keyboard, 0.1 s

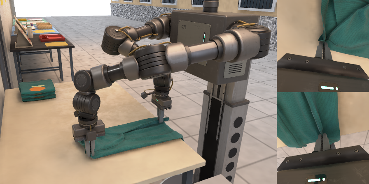R 113 555 1063, 0 100 0, -42 0 91, 3. L -176 558 794, 0 100 0, 91 0 42, 4. Base. Camera 583, 0 36 93, 100 -1 0

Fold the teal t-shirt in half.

R> r3 s2 x3 L> x4
